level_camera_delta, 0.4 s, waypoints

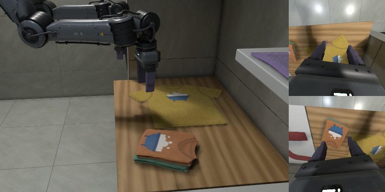R 6 403 892, 0 100 0, -35 0 94, 68. L -108 441 1324, 0 100 0, 14 0 99, 68. Base. Camera 1484, 0 45 89, 100 0 0

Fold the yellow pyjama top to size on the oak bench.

R541482562501445500500 L567468543500555500500 B500500500
